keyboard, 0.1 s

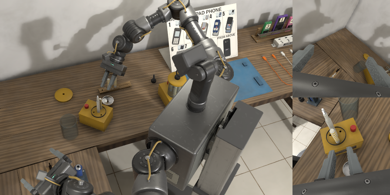R -105 1249 1092, -34 72 -61, -87 1 49, 24. L -261 992 528, -67 40 63, 60 -21 77, 110. Base. Camera 1405, 5 77 64, 100 -7 0

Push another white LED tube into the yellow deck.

R> d2 f3 w12 i2 e4 l1
